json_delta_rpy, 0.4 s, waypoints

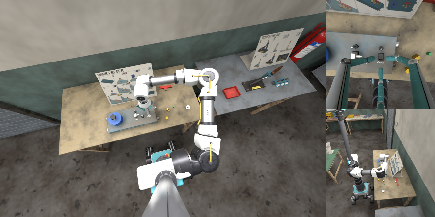R 455 28 105, 0 1 -100, -43 -90 -1, 38, tips 0 -25 199, 22 13 199, -22 13 199. Base. Camera 117 -17 977, 35 -8 -93, -24 -97 0

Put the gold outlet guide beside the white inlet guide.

{"arm": {"position": {"x": -0.1, "y": -173.8, "z": -48.1}, "rotation": {"roll": -0.4, "pitch": 0.2, "yaw": -16.4}, "thumb": {"thumb_x": 0.0, "thumb_y": 0.7, "thumb_z": -0.1}, "index": {"index_x": -0.1, "index_y": -0.1, "index_z": 0.0}, "middle": {"middle_x": 0.3, "middle_y": 0.3, "middle_z": -0.1}}, "base": {"forward": 0.1, "left": 0.1, "turn_left": 0.0}}
